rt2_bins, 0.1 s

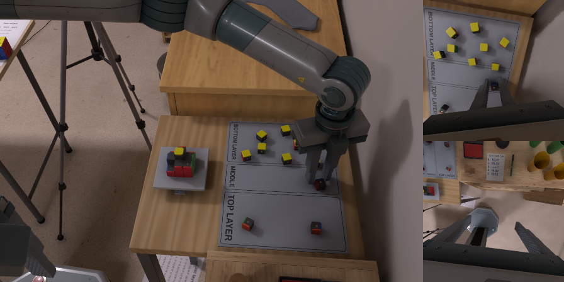R 422 -132 1196, 0 0 -100, 0 -100 0, 128. L 753 321 883, 0 0 -100, 93 36 0, 26. Base. Camera 648 -197 1603, -14 62 -77, 98 17 -5

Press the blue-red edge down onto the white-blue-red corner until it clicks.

0 128 128 128 128 128 128 0 128 128 128 128 128 128 224 128 128 128
